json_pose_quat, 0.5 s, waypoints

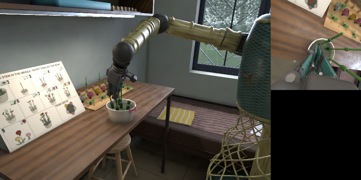R 840 -18 156, 19 -39 -90, -56 -80 22, 4. Camera 839 855 493, -11 -93 -34, -99 11 2
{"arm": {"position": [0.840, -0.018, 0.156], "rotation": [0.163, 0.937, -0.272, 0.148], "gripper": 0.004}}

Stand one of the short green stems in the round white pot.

{"arm": {"position": [0.841, -0.018, 0.156], "gripper": 0.030}}
